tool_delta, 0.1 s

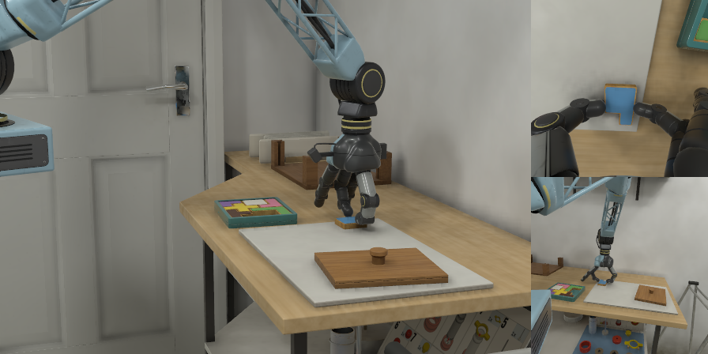R 178 414 1654, 0 100 2, -30 -2 95, 42, tips 0 -33 158, 30 121 160, 0 32 160, -30 119 162. Camera 438, 0 19 98, 100 1 0

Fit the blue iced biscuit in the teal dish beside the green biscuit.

R500500500500500500485t500502499i500495504m500497499r500496503
